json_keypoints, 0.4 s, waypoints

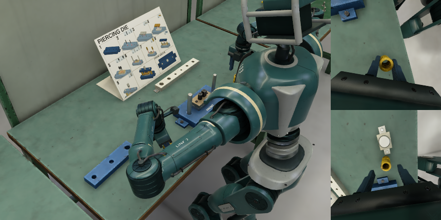R 298 -292 920, 0 0 -100, -100 1 0, 64. L 267 253 896, -17 -29 -94, -87 49 0, 32. Base. Camera -256 884 1834, 47 -56 -68, -76 -65 0
{"right": {"points": [297.8, -292.3, 1040.1, 340.0, -292.7, 920.2, 256.5, -291.6, 919.9]}, "left": {"points": [286.4, 288.3, 1008.6, 243.8, 266.1, 895.5, 289.2, 240.3, 895.6]}, "base": [0.0, 0.0, 0.000]}

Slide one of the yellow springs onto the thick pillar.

{"right": {"points": [297.8, -292.4, 1040.0, 340.1, -292.8, 920.2, 256.6, -291.7, 919.8]}, "left": {"points": [315.2, 184.4, 1103.8, 285.7, 148.9, 990.9, 328.7, 139.8, 991.1]}, "base": [-0.2, -0.1, 0.000]}
